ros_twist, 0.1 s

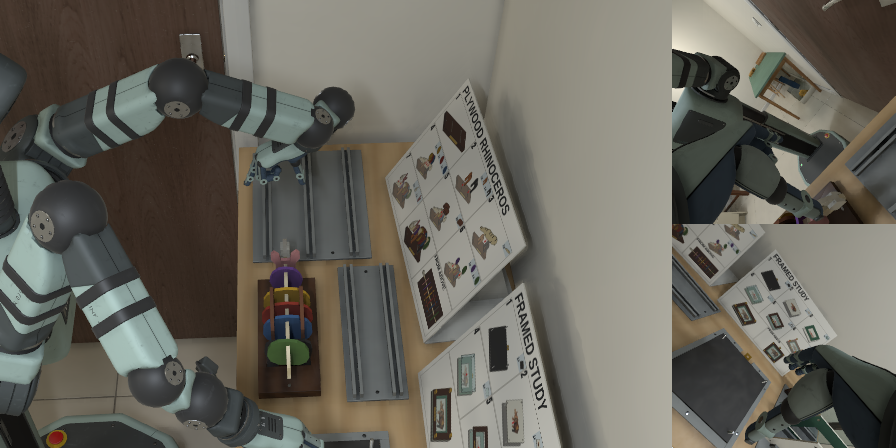R 454 -309 258, 0 0 -100, 100 0 0, 81, tips 13 -10 103, 18 89 104, 3 90 105, -11 90 102. L 458 243 229, -5 -6 -100, 100 1 -5, 60, tips 12 11 103, 13 -87 104, 5 -37 62, -8 -34 55. Base. Camera 473 -968 1522, 5 65 -76, 100 -7 1

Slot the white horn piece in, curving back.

finished: true
